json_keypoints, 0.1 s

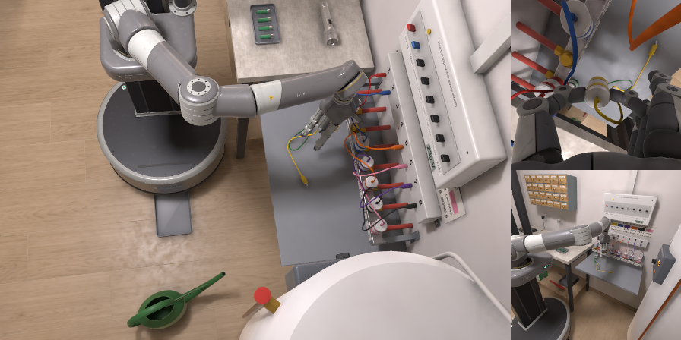R 358 607 162, 2 10 -99, 50 -86 -8, 32, tips 0 -27 157, 30 98 176, 0 29 160, -30 102 174. Base. Camera 955 190 1597, -30 9 -95, 11 99 6
{"arm": {"points": [355.7, 595.1, 281.0, 345.1, 629.9, 163.6, 371.2, 584.5, 159.6], "thumb": [0.0, -26.6, 156.7], "index": [30.3, 97.8, 175.6], "middle": [0.0, 29.2, 160.4], "ring": [-30.3, 102.1, 173.9]}, "base": [0.0, 0.0, 0.000]}

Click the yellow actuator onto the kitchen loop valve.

{"arm": {"points": [359.3, 618.7, 279.5, 352.5, 644.9, 161.0, 371.8, 612.3, 158.8], "thumb": [0.0, -6.9, 147.8], "index": [30.3, 97.7, 175.7], "middle": [0.0, -5.0, 140.8], "ring": [-30.3, 108.2, 169.7]}, "base": [-0.1, 0.0, 0.000]}
